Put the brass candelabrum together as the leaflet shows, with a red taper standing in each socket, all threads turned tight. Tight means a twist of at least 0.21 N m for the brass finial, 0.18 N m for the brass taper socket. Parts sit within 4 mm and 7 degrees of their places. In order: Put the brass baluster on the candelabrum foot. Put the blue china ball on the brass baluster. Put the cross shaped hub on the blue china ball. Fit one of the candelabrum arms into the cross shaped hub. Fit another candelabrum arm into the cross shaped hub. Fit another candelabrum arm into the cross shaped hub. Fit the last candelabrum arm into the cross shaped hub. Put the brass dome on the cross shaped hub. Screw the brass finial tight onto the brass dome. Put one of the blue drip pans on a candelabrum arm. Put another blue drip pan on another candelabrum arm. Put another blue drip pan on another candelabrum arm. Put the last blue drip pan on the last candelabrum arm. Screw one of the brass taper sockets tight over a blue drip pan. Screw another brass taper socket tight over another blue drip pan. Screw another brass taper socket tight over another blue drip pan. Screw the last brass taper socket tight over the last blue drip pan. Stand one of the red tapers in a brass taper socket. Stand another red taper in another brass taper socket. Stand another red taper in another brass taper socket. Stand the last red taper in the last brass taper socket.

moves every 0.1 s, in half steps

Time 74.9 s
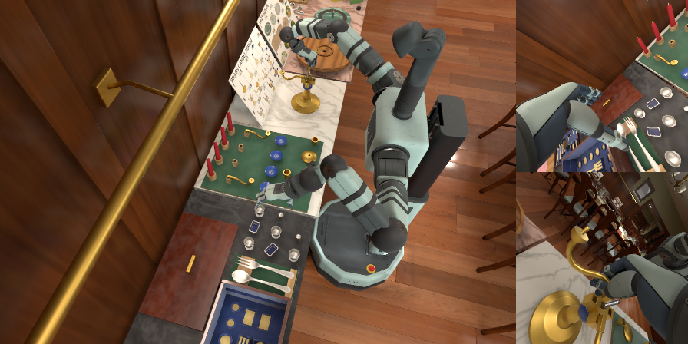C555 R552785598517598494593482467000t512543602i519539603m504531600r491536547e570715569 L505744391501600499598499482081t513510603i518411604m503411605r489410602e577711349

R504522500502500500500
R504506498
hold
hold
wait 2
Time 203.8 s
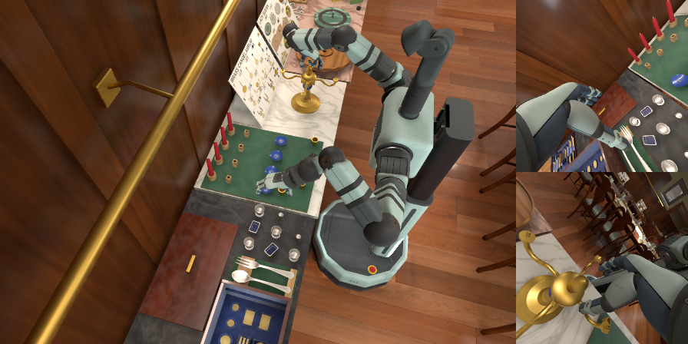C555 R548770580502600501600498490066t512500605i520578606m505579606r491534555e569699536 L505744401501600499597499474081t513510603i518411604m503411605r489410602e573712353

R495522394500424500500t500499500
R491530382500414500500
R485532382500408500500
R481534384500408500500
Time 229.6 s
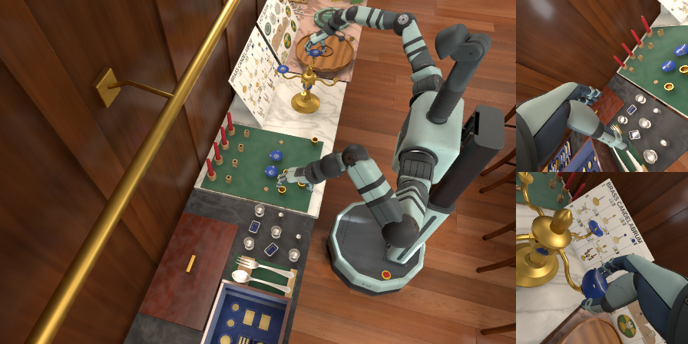C555 R556777617498600500400498494053t513506605i520571606m505571605r491534552e638714579 L521744406501600499594499465081t513510603i518411604m503411605r489410602e585712352

hold
R502504498498500500500
R502508496496500498500
R500510496
R500510498
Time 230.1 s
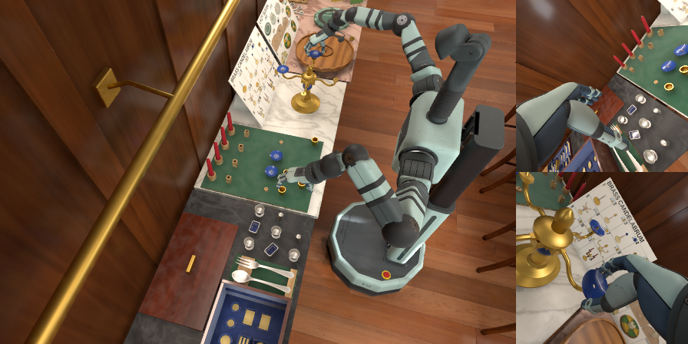C555 R556779616499600499400499494053t513506605i520571606m505571605r491534552e637715579 L521744406501600499594499465081t513510603i518411604m503411605r489410602e585712352

R502510498
R504510498
R504510498
R502510498
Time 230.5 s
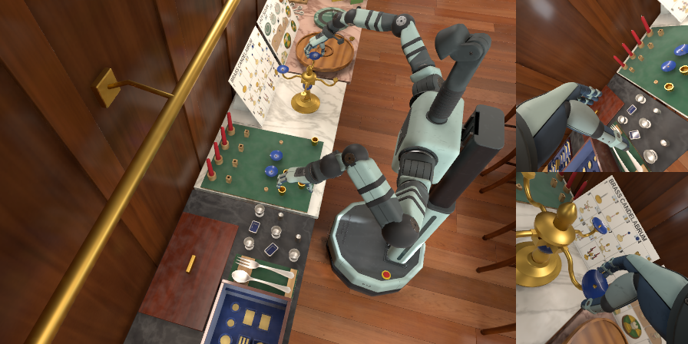C555 R556781616499600499400499494053t512506605i520571606m505571605r491534552e637716579 L521744406501600499594499465081t513510603i518411604m503411605r489410602e585712352

R502506498
hold
Rt501503500i499499500
hold
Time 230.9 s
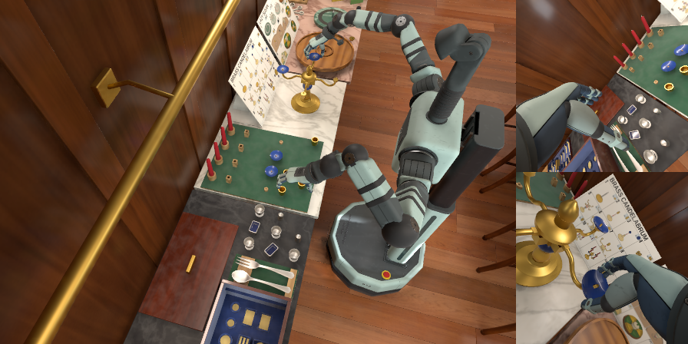C555 R556782616499600498400499494053t512506605i520571606m505571605r491534552e637717579 L521744406501600499594499465081t513510603i518411604m503411605r489410602e585712352

hold
Rt500502500m500499500
Rt499500500i501500500m501500500
Rt500499500m500501500
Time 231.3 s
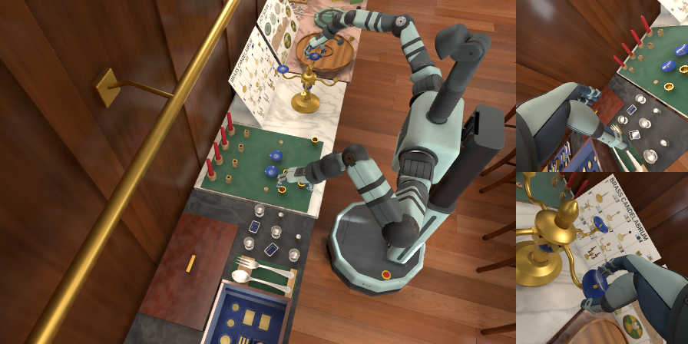C555 R556782616499600498400499494054t513506605i520572606m505572605r491534552e637717579 L521744406501600499594499465081t513510603i518411604m503411605r489410602e585712352

Rt500499500i500501500m500501500
Rt500499500i500502500m500501500
Rt500498500m500502500
Rt500495500i500506500m500506500
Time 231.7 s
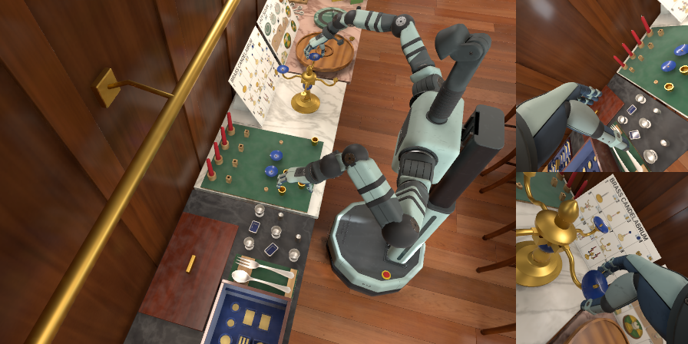C555 R556782616499600499400499494057t512504605i520573606m505573605r491534552e637717579 L521744406501600499594499465081t513510603i518411604m503411605r489410602e585712352

Rm500506500r500500502
Rr500500503
hold
hold
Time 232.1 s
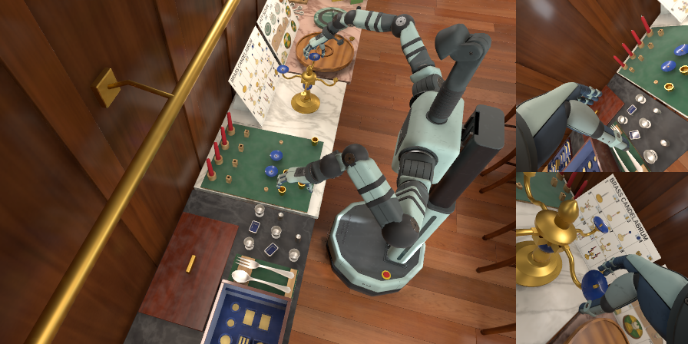C555 R556782616499600499400499494067t512500605i520579606m505579605r491534555e637717579 L521744406501600499594499465081t513510603i518411604m503411605r489410602e585712352

Ri500501500r500500501
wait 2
R502482500
R502462496
R496436482
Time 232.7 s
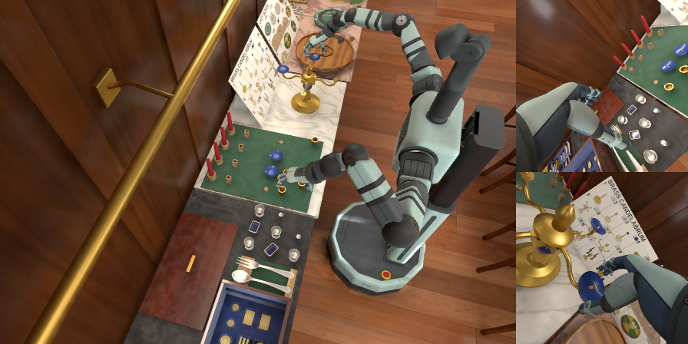C555 R556779617499600499400499494067t512500605i520579606m505579605r491534555e637715579 L521744406501600499594499465081t513510603i518411604m503411605r489410602e585712352

R490418464
R475424432
R463442402e504466484
R455466384e498474486
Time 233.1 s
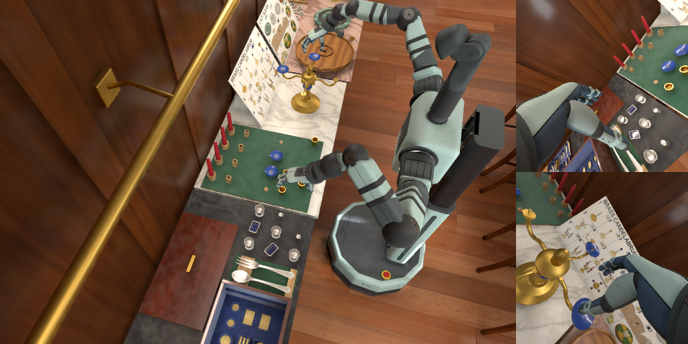C555 R551763603499600499400499494067t512500605i520579606m505579605r491534555e639706575 L521744406501600499594499465081t513510603i518411604m503411605r489410602e585711352

R455488380
R453502380
R453512380
R455520380500500502500
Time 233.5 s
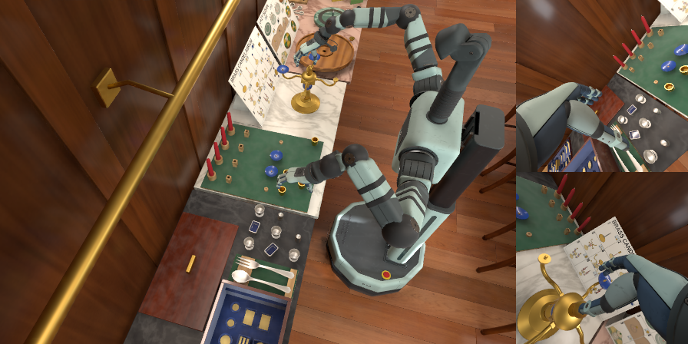C555 R540764576499600499400499494067t512500605i520579606m505579605r491534555e635701571 L521744406501600499594499465081t513510603i518411604m503411605r489410602e584711352

R455526380
R455532382
R455536384e432506467
R455542386e428512463
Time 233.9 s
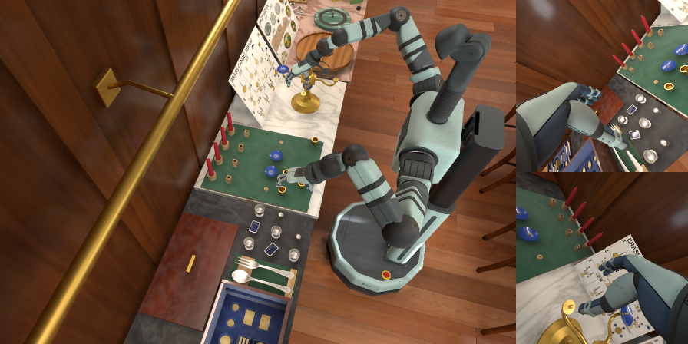C555 R530771550498600499400498494067t512500605i520579606m505579605r491534555e622700565 L521744406501600499594499465081t513510603i518411604m503411605r489410602e584712352

R457548388e424512455
R457550392500500502500e424516449
R459556394e422526443
R461562394e422536437
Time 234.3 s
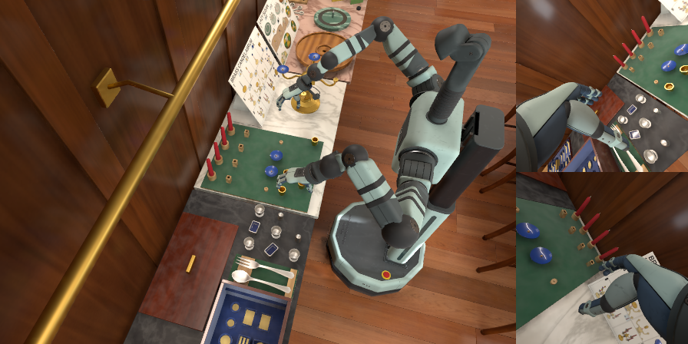C555 R521783525498600498400498494067t512500605i520579606m505579605r491534555e606704553 L521745406501600499594499465081t513510603i518411604m503411605r489410602e585712352

R461568398e425544433
R463576406e429554431
R465582414e435562430
R471588428500500502500e446570436
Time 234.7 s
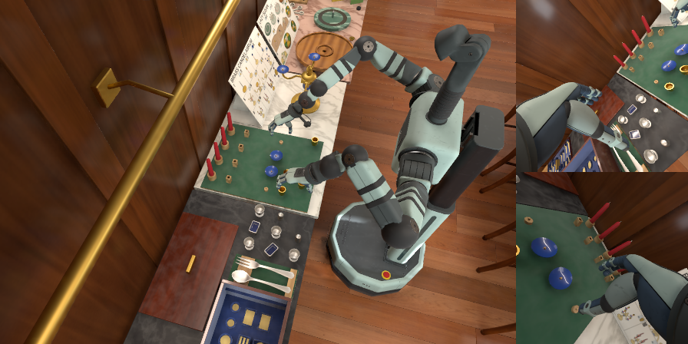C555 R513799503498600498400498494067t512500605i520579606m505579605r491534555e591715538 L521744406501600499594499465081t513510603i518411604m503411605r489410602e585711352

R480590446e458572446
R490574468e472562464
R498550488e484544482
R502526498e492524490
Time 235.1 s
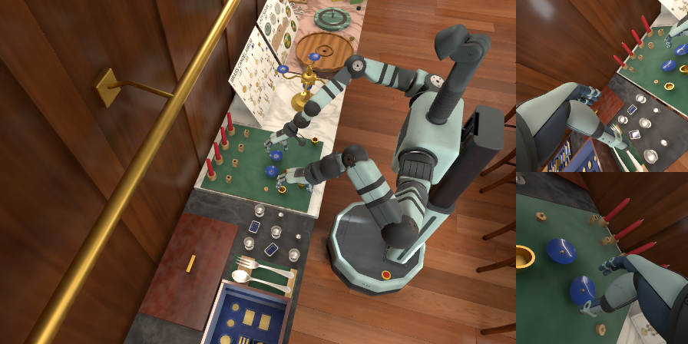C555 R509816495498600498400498494067t512500605i520579606m505579605r491534555e585727530 L521745406501600499594499465081t513510603i518411604m503411605r489410602e585711352

Re496510494
hold
hold
hold
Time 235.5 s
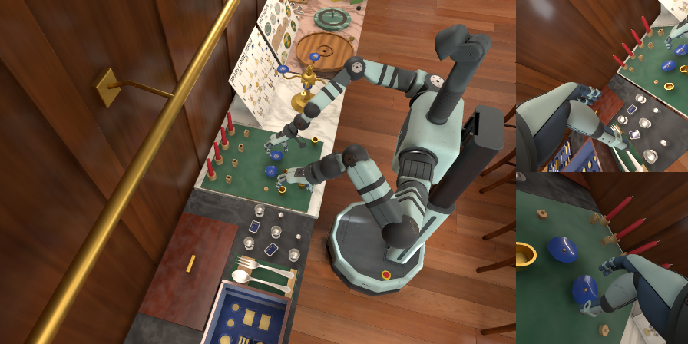C555 R509817495498600498400498494067t512500605i520579606m505579605r491534555e584728530 L521744406501600499594499465081t513510603i518411604m503411605r489410602e585711352

hold
R504498506
hold
hold
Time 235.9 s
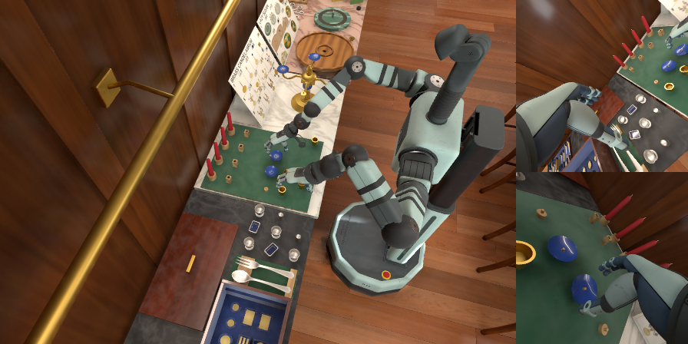C555 R510817495498600498400497494067t512500605i520579606m505579605r491534555e584728530 L521744406501600499594499465081t513510603i518411604m503411605r489410602e585711352

hold
R502516502502500500500
R502534502
R502536502
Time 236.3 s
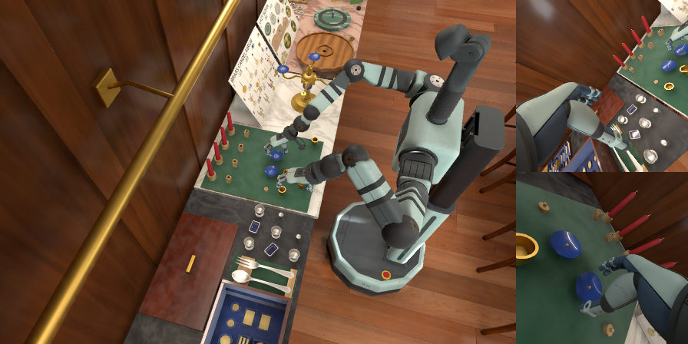C555 R510822495498600499400498494067t512500605i520579606m505579605r491534555e584730529 L521744406501600499594499465081t513510603i518411604m503411605r489410602e585711352

R502524502500500502500
R504512502
hold
R502500502
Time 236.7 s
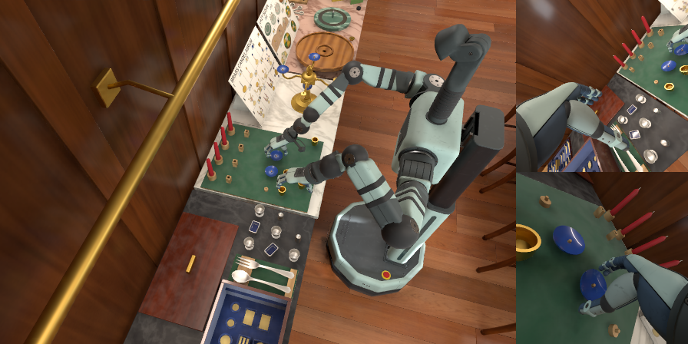C555 R510824496497600499400497494067t512500605i520579606m505579605r491534555e583733529 L521744406501600499594499465081t513510603i518411604m503411605r489410602e585711352

hold
hold
R502500500t500501500m500499500
R502502500t500504500i500496500m500495500
Rt500507500i500493500
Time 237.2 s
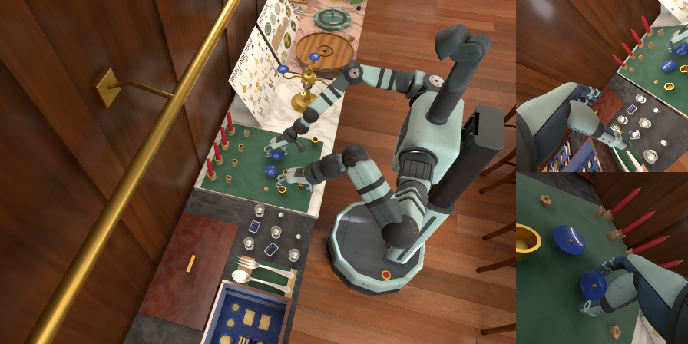C555 R509825495497600499400497494065t513501605i520578606m505577605r491534555e583733529 L521744406501600499594499465081t513510603i518411604m503411605r489410602e585711352

Rt500504500i500491500m500495500
Rt500504500i500497500m500495500
Rt500504500i500497500
Rt500502500i499500500m500499500
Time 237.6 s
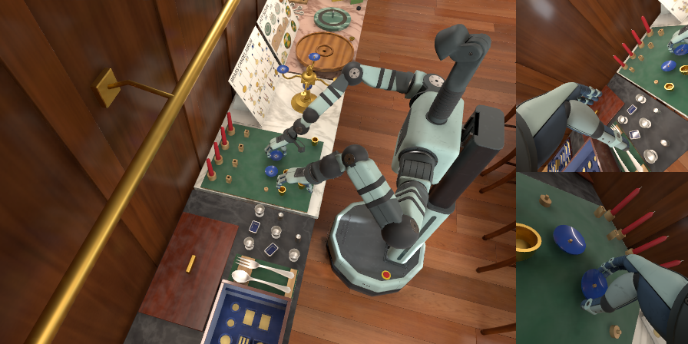C555 R509825495497600499400497494054t513506605i520572606m505572606r491534555e583734529 L521744406501600499594499465081t513510603i518411604m503411605r489410602e585711352

Rt500502500i500499500r500500498
Rt500503500i500498500m500499500
Rr500500497
hold
Rm500498500
hold
Ri500497500
hold
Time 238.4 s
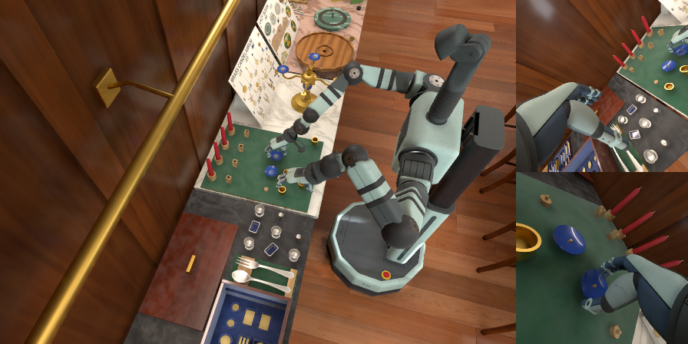C555 R509825495497600499400497494053t513506605i520571606m505571606r491534552e583734529 L521744406501600499594499465081t513510603i518411604m503411605r489410602e585711352

R504486500
R508470502
R526460512
R550456522500502500500
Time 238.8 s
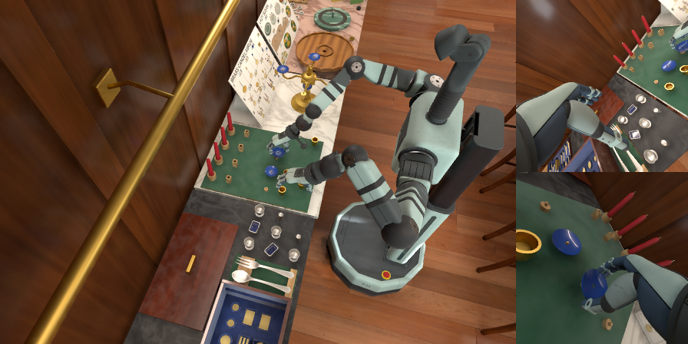C555 R513819497497600499400497494053t512506605i520571606m505571606r491534552e585729531 L521745406501600499594499465081t513510603i518411604m503411605r489410602e585711352

R576450535e534444562
R594444549500504498500
R598442559500506498500
R596444563500506500500
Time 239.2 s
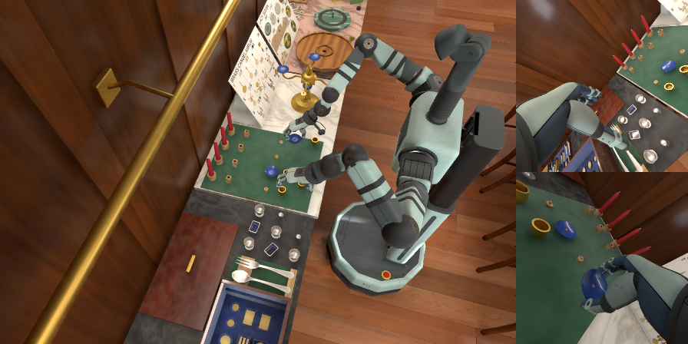C555 R532807509497600499400497498053t512506605i520571606m505571606r491534552e595714546 L521744406501600499594499465081t513510603i518411604m503411605r489410602e585711352

R593446569500504500500
R591446575500504498500
R587448579500506498500e601468573
R583448585500506498500
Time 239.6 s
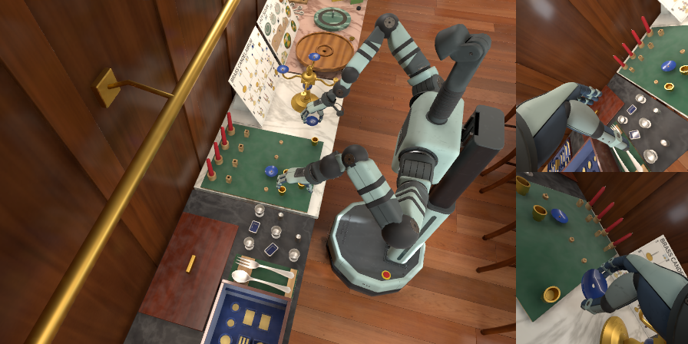C555 R551795525497600499400497502053t512506605i520571606m505571606r491534552e615704562 L521744406501600499594499465081t513510603i518411604m503411605r489410602e585712352

R579450591500506498500
R577450591500506498500
R571452595500504498500
R567454599500504498500
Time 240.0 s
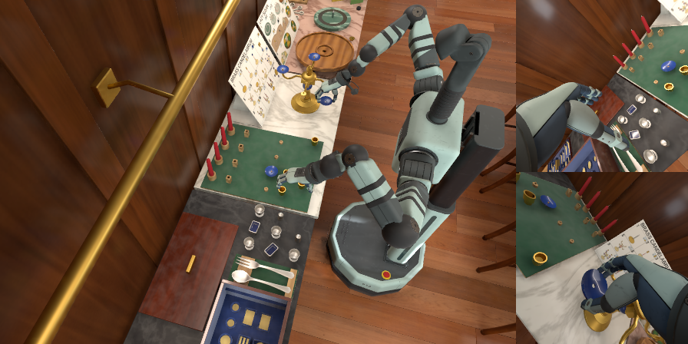C555 R566784547497600500400497506053t512506605i520571606m505571606r491534552e643704575 L521744406501600499594499465081t513510603i518411604m503411605r489410602e584712352

R561458604500506498500e622556535
R555462606500506500500e602584529
R547470606500506498500e574596523
R539478600e548588516
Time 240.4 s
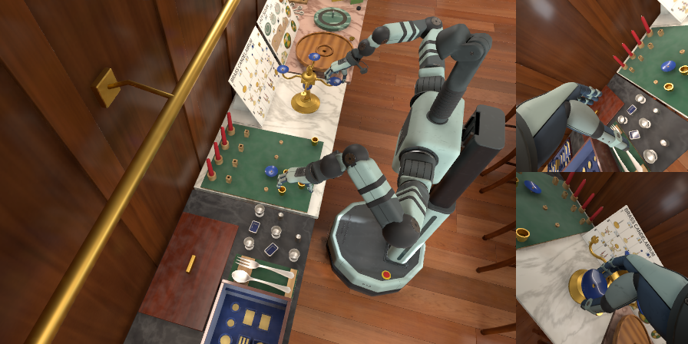C555 R577776569497600500401497510053t512506605i520571606m505571606r491534552e667722582 L521744406501600499594499465081t513510603i518411604m503411605r489410602e584711352

R527494576502504498500e526560508
R516506548e510530502
R508506522e502510500
Re498502500
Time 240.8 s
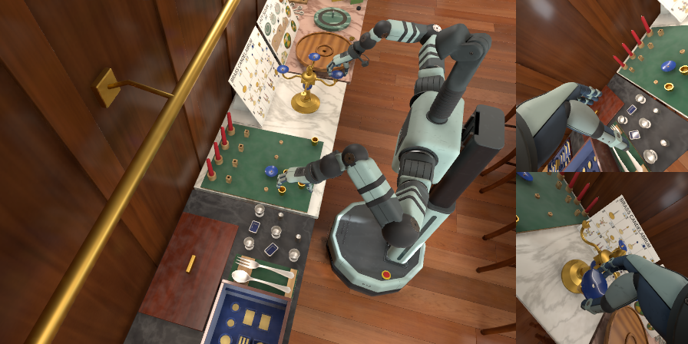C555 R579777579498600501401498511053t512506605i520571606m505571606r491534552e671731583 L521744406501600499594499465081t513510603i518411604m503411605r489410602e584711352

hold
hold
hold
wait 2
R500500496
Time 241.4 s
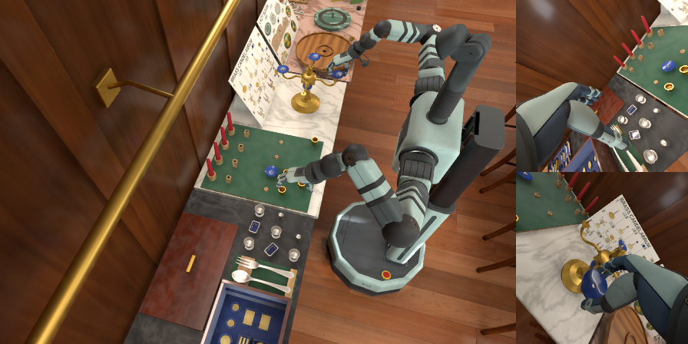C555 R579777579498600501401498511053t512506605i520571606m505571606r491534552e671731583 L521744406501600499594499465081t513510603i518411604m503411605r489410602e584711352

hold
hold
Rt501504500i499498500m500499499
hold
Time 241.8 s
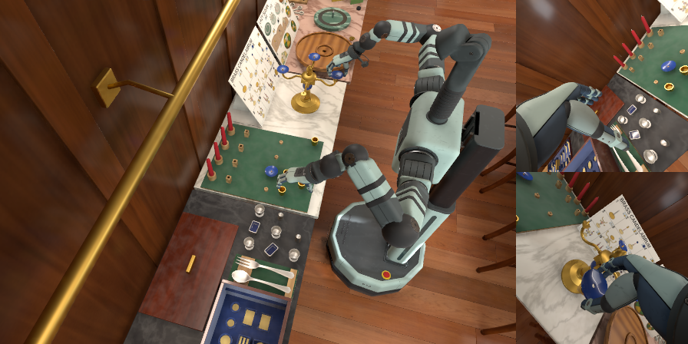C555 R579777578498600501401498511053t513506605i520571606m505571605r491534552e671731583 L521744406501600499594499465081t513510603i518411604m503411605r489410602e584711352

hold
R502502500498500498500
R502508500
R502510500
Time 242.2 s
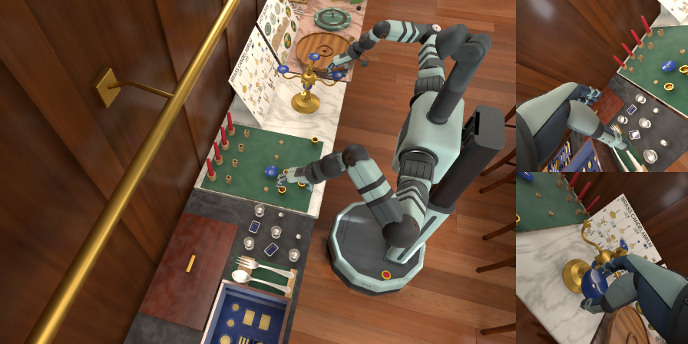C555 R579778578499600500401499511053t513506605i520571606m505571605r491534552e670731583 L521744406501600499594499465081t513510603i518411604m503411605r489410602e584711352

R502510500
R502510498
R502510498
R502510500
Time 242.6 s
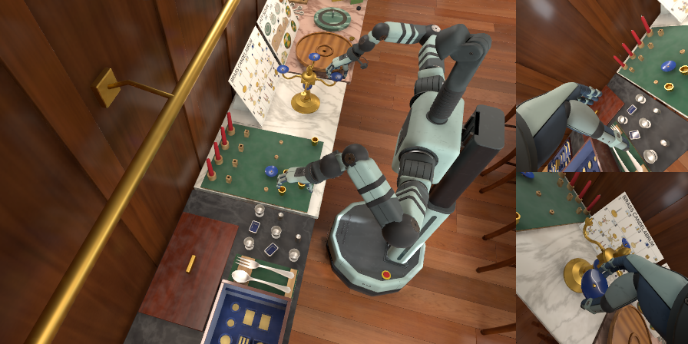C555 R579780578499600500401499511053t513506605i520571606m505571605r491534552e671732583 L521744406501600499594499465081t513510603i518411604m503411605r489410602e584711352

R502508500
R502504500
hold
Rt499503500
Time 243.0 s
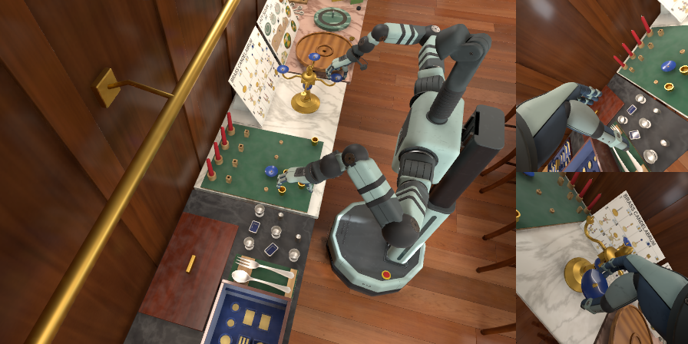C555 R579782578499600500401499511053t513506605i520571606m505571605r491534552e671732583 L521744406501600499594499465081t513510603i518411604m503411605r489410602e584711352

R502498498
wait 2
Ri500499500m500499500
Rt500501500
Rt500499500i500501500m500501500
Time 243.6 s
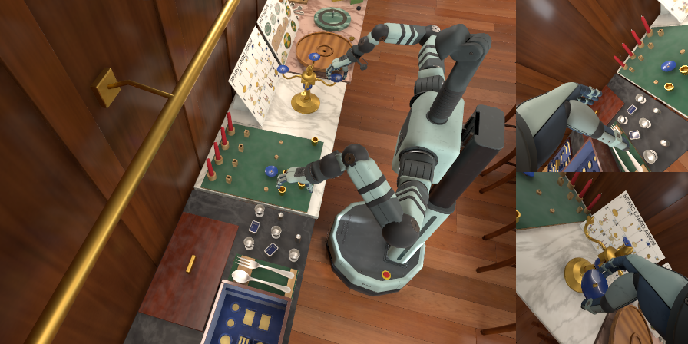C555 R579782578499600500401499511053t512506605i520571606m505571605r491534552e671732583 L521744406501600499594499465081t513510603i518411604m503411605r489410602e584711352

hold
Rt500499500i500501500m500501500
Rt500499500i500501500m500502500
Rt500497500i500503500m500504500
